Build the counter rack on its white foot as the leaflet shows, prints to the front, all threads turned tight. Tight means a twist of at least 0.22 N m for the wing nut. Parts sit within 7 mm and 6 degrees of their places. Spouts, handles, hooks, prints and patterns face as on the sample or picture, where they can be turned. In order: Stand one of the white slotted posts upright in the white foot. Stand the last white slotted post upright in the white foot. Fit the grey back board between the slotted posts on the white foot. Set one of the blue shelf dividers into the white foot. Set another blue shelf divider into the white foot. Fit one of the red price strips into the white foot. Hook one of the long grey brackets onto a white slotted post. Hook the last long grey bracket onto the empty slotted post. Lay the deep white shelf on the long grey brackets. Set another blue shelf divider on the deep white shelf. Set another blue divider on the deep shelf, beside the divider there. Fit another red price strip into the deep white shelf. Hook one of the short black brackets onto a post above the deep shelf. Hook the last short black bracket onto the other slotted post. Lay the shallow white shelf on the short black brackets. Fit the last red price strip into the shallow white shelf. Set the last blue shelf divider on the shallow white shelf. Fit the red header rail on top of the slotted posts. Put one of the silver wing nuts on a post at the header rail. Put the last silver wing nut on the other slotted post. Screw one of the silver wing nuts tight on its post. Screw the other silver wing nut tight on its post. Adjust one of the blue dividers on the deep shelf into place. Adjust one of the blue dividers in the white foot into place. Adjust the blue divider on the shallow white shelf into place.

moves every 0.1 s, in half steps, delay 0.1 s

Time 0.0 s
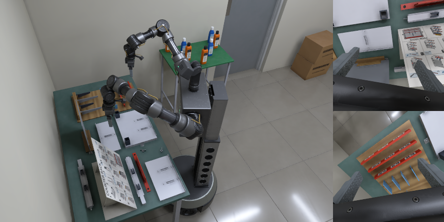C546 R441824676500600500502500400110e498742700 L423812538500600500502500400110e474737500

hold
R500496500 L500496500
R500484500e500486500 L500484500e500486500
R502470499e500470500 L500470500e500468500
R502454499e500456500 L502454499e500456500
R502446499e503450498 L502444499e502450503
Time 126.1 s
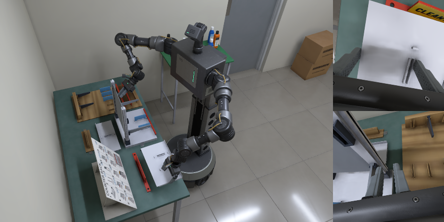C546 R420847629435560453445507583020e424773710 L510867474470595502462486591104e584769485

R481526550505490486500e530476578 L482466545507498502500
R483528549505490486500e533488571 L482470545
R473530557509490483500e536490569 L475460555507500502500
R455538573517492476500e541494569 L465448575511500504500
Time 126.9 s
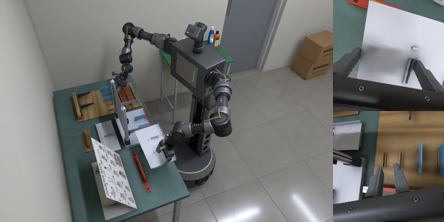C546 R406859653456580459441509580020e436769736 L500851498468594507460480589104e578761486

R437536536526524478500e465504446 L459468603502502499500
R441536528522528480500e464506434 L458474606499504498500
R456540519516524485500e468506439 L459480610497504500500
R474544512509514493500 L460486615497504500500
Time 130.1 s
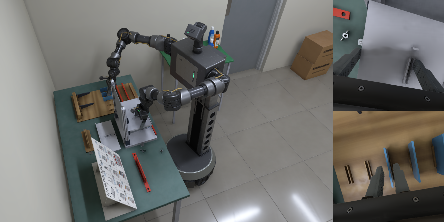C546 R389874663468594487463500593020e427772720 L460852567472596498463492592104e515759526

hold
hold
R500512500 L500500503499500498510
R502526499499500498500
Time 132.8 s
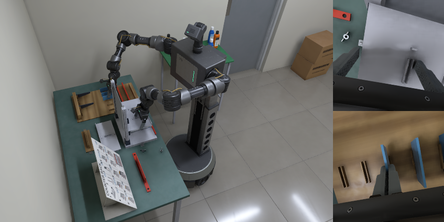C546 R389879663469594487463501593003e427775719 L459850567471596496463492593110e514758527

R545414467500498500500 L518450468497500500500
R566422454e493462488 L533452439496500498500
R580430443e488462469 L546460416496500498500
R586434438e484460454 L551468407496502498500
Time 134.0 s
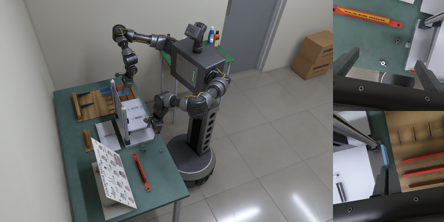C546 R429840630468594486462501592003e422747685 L486834525474596489463501593110e549744499

R567476404500500500500e542442356 L559488413492494499500
R563480402e548458366 L554486420
R561484399e551480377 L545488437496498498500
R561486396e554484387 L531490455496498498500
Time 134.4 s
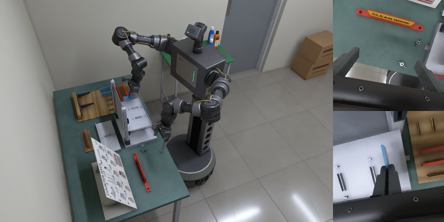C546 R442835611468594486462500593003e429736656 L498831508474595483460505591110e565743492

R560490395 L514494476
R557496397e565492398
R550510408498500501500e567492407
R541522422e558506422
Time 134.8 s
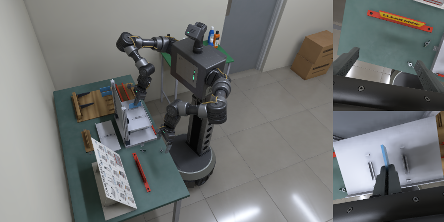C546 R454833590468594487462500593003e441734634 L502830501475595481459507591110e571743491

R524536453e529526449
R509542483e507534474
R497530500
hold
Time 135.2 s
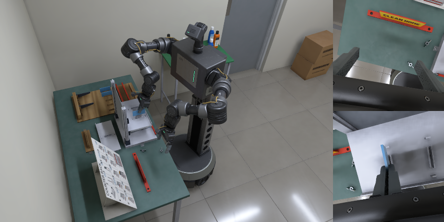C546 R460839579467593486462500593003e449737622 L502830501475595481459507591110e570743491

R500500503
hold
hold
hold
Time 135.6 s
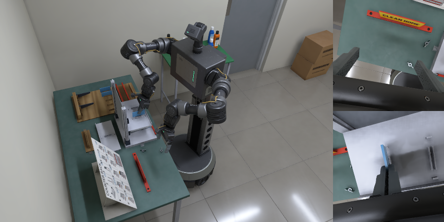C546 R460841580467593486462501593003e448738622 L502830502475595481459507591110e570743491

R498502501
R498506501
R500510500
R503512500501500502500
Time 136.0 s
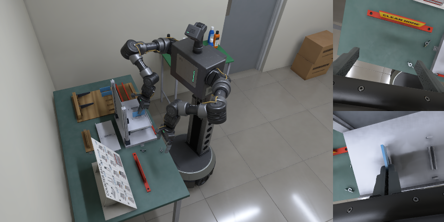C546 R460841580467593486462501593003e448739622 L502830501475595481459507591110e570743491

R503512500
R500512500
R500512500
R498512501
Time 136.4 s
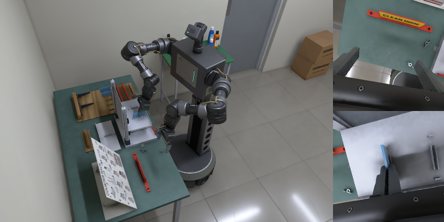C546 R460844580467593487462500593003e449741621 L502830501475595481459507591110e570743491

R498512501
R500510500
hold
R500500500
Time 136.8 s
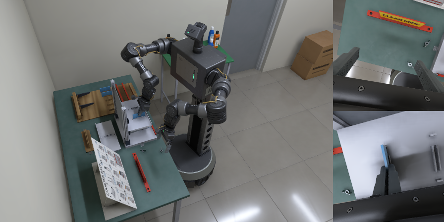C546 R460846580467593487462500593003e448743620 L502830502475595481459507591110e570743491

hold
hold
R500500500500500500515
hold
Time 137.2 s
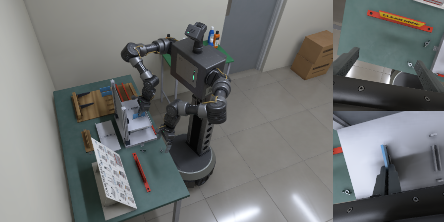C546 R460846580467593486462500593003e448743620 L502830501475595481459507591110e570743491

hold
hold
hold
hold
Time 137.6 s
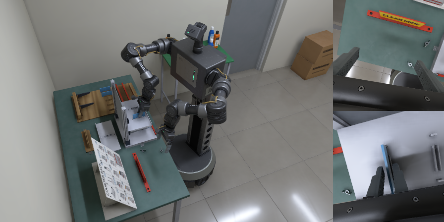C546 R460846580467593487462500593018e448743620 L502830501475595481459507591110e570743491

R501496502
R501482502
R500466500
R500450500
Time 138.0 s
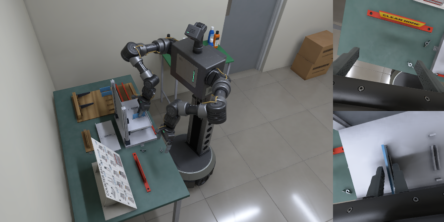C546 R460844580467593487462500593018e448742620 L502830501475595481459507591110e570743491

R495444509500500500503
R479460544502500493500
R458480579504502489500e442478586
R445498601504502489500e435488602
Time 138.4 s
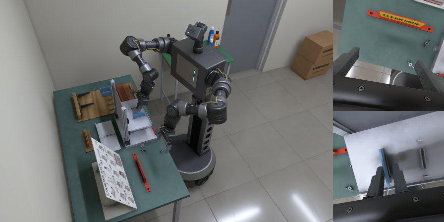C546 R458835585469594487462500593018e446734626 L502830501475595482459507591110e570743491

R438508606502502493503e437498605
R440514608501502494503e439508614
R442514604
R442516601
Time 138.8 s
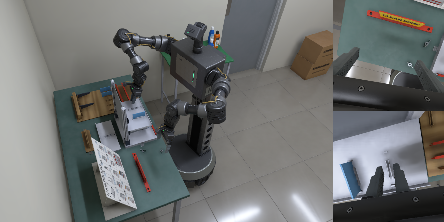C546 R445837606474596489464501593021e434734647 L502830502475595481459507591110e570743491

R439518601502500499500
R436522600500502497500e463540635
R436526600e471552642
R433528596500502497500
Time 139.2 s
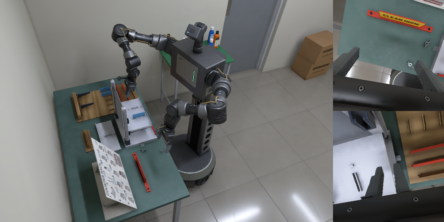C546 R433840626475596489464501593021e425739673 L502830501475595481459507591110e570743491

R431532590502502496500
R424540582503500495500e502562623
R422546576505500491500
R419550571506500488500
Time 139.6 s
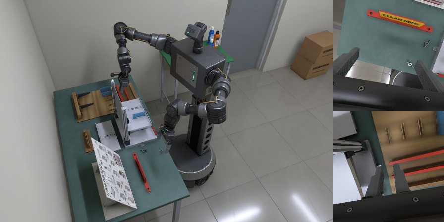C546 R419848643478597491465501594021e423750700 L502830502475595481459507591110e570743491

R419550568506498485500e510548558
R419550571506498485500e509546544
R421546574507498487500
R423542577506498488500
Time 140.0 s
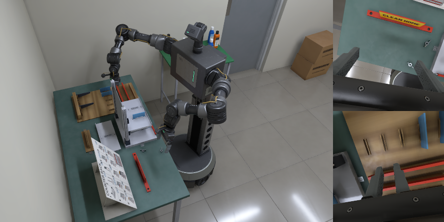C546 R403858657489599495464501593021e425761713 L502830502475595481459507591110e570743491

R423542577506498488500
R427546575506498488500
R435548569505498491500
R456548544503498495500
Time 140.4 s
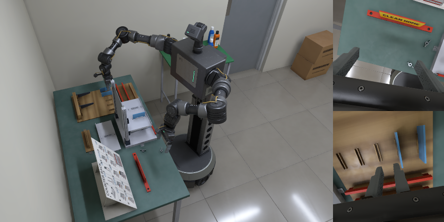C546 R388867673498600499463500593021e425766713 L502830502475595481459507591110e570743491

R479542522
R494526505502500499500
R500508500
hold
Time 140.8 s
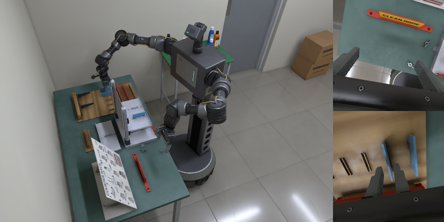C546 R383874677501600500462500593021e424771710 L502830502475595481459507591110e570743491

hold
hold
hold
hold
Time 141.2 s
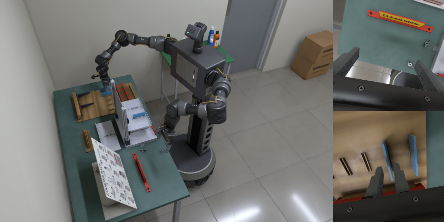C546 R383874677500600500462500593021e423771709 L502830502475595481459507591110e570743491

hold
hold
hold
hold
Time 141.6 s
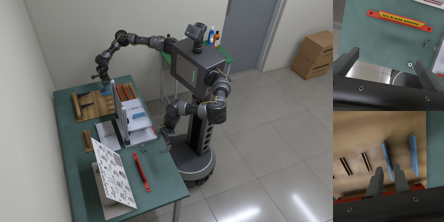C546 R384874677500600500462500593021e423771709 L502830501475595481459507591110e570743491

hold
R502512499
R500526497
R500536497
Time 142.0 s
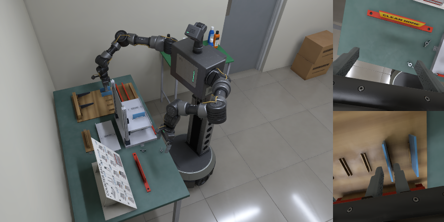C546 R384875677500600500463500593021e423771709 L502830502475595481459507591110e570743491

R499536498
R500534500e501514489
R500528500e500512490
Re502506496
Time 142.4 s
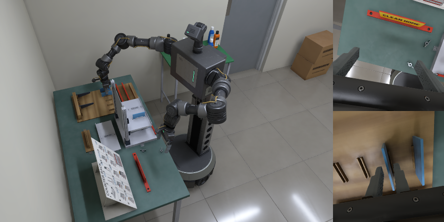C546 R384882677501600500462500593021e423775707 L502830501475595481459507591110e570743491

R501506502
hold
R502500499498500501479
hold
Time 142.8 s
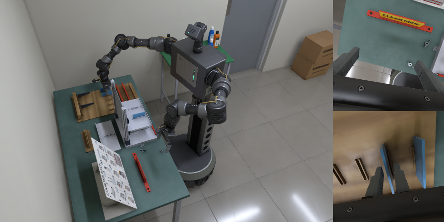C546 R384884677500600500463500593021e423776706 L502830501475595481459507591110e570743491

R500498500
hold
R500500500
hold
hold
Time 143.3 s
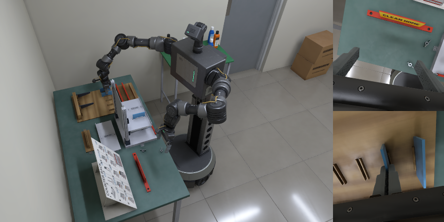C546 R384884677500600500463500593003e423776706 L502830501475595481459507591110e570743491

hold
R500490500
R500478500
R500468500e501492514
R503464498
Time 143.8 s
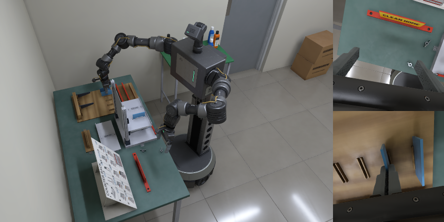C546 R383881677500600499463500593003e423775707 L502830501475595481459507591110e570743491

R520454484
R539444469
R560438453503500500500
R569438446
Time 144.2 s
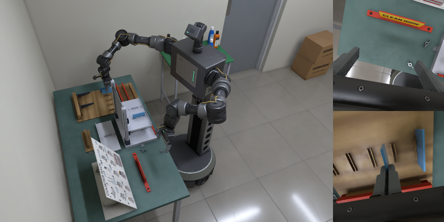C546 R388871673499600500463500593003e424771711 L502830502476595481459507591110e570743491

R576440441
R577444440e498468494
R579446438500500500500e495460481
R580446440
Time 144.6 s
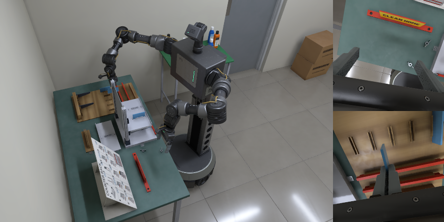C546 R403860661499600500463499593003e424765712 L502830501476595481459507591110e570743491

R580444440
R580446440
R580446440502502499500e493456445
R580444440e495440435
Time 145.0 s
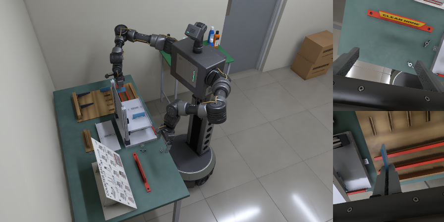C546 R419849649498600500463499593003e423758706 L502830502476595481459507591110e570743491

R580444440e500432429
R579444438e503440426
R575448434e506450419
R572452426
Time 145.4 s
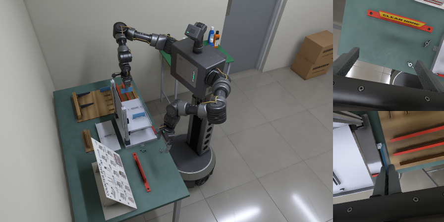C546 R435837637498600501463498593003e423746693 L502830501475595481459507591110e570743491

R564464417499498498500
R556476406497498500500
R543490396
R532506394497500500500
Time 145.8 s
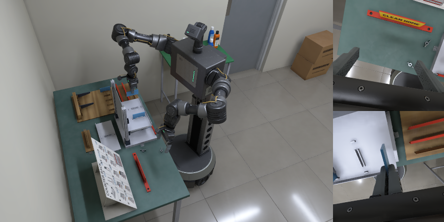C546 R447831620498600500463499593003e425739674 L502830502475595481459507591110e570743491

R519526411e515514412
R511542433
R503548465
R500544487
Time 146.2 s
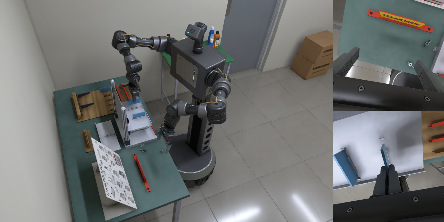C546 R451838603498600500463500593003e428744653 L502830501475595481459507591110e570743491

R498528501498498501500
hold
hold
hold
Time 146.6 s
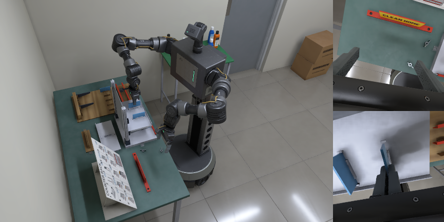C546 R451842603498600499462500593003e427747653 L502830502475595481459507591110e570743491

hold
R500502500
R500506500
R500510500498502501500
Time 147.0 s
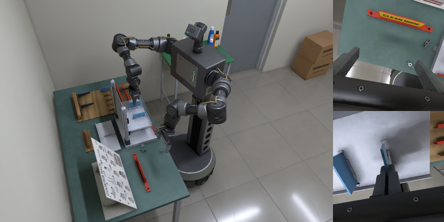C546 R451842603498600499462500592003e427747653 L502830501475595481459507591110e570743491

R500512500
R501514502
R501514502
R500512500
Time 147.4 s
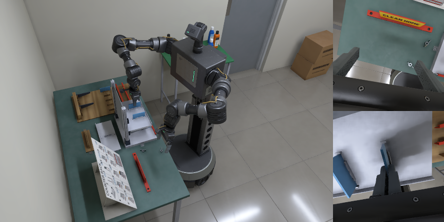C546 R451844603497600499463500593003e427748652 L502830501475595481459507591110e570743491

R500512500
hold
R500502500
R500498500
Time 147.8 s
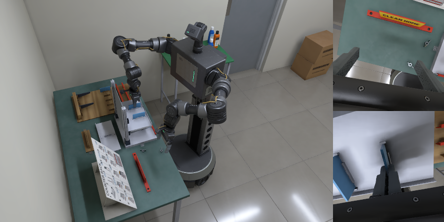C546 R451846603497600499463500593003e427750652 L502830501475595481459507591110e570743491

hold
hold
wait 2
R500500500500500500515
hold
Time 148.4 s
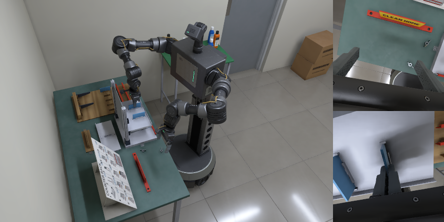C546 R451846603497600499463500593003e427750652 L502830501475595481459507591110e570743491

hold
hold
hold
R500490500
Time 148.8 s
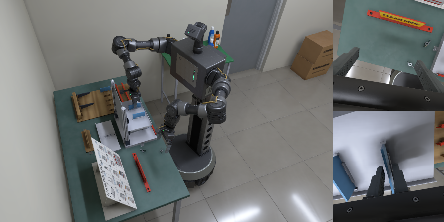C546 R451846603497600499463500593018e427750652 L502830501475595481459507591110e570743491

R501478502
R501462502
R501450502
R499452506500510500500
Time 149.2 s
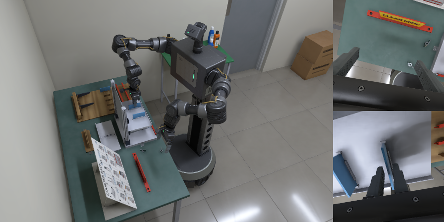C546 R451841603497600499463500593018e427745653 L502830501475595481459507591110e570743491

R496464511500526500506
R493472523502536499500e498478527
R490474536502540499500e498470537
R485474552502540499500e499458551
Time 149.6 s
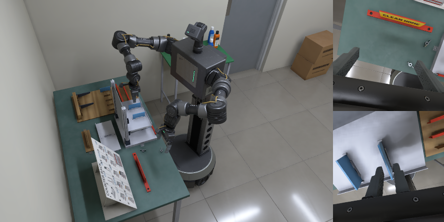C546 R450834605497600499476500597024e427742657 L502830501475595481459507591110e570743491

R479474567500542500500e498462565
R474478581501542502500
R467486591503542500500
R461500596503540500500
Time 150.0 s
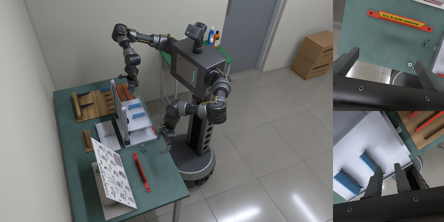C546 R446829618497600500505500600024e427735669 L502830501475595481459507591110e570743491

R455514598503540500500
R453528595501540502500e494526599
R453538590500540500500e497534594
R455548586500540500500e499544587
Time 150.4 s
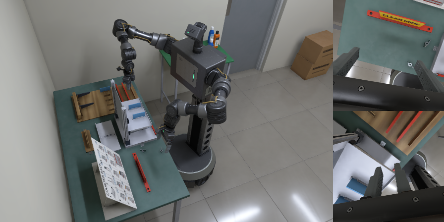C546 R438831637497600502533499595024e425739689 L502830501475595481459507591110e570743491

R458556583500540500500e503548582
R464564581500542500500
R470566579497542500500
R478566578497540500500
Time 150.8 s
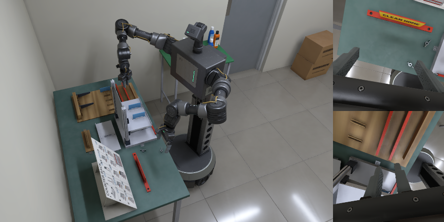C546 R429842653498600502558499581024e425748706 L502830501475595481459507591110e570743491

R483566576497540500500
R490568571497540500500
R494572563497540500500e522556561
R497574551497540500500e520562548
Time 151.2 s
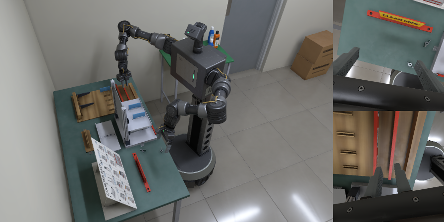C546 R426856669500600501578500562024e428759722 L502830502475595481459507591110e570743491

R498576540500540500500e515558532 Le500498500
R500570526500530500500e507544512
R501560512500518500500e499528498
R501538502
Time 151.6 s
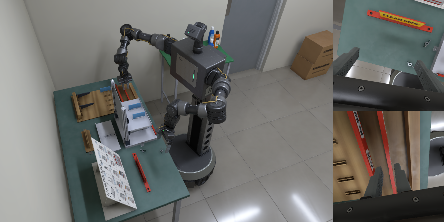C546 R425871677500600500592500540024e431770729 L502830502475595481459507591110e570743491

R500516500
hold
hold
R500516500
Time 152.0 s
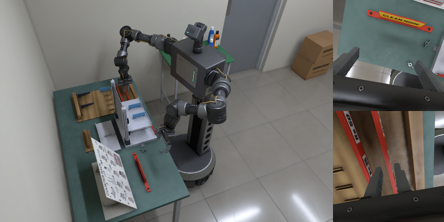C546 R425876677500600500593500537024e431772728 L502830501475595481459507591110e570743491

R500532500
R502540499
R500534497
R500520500
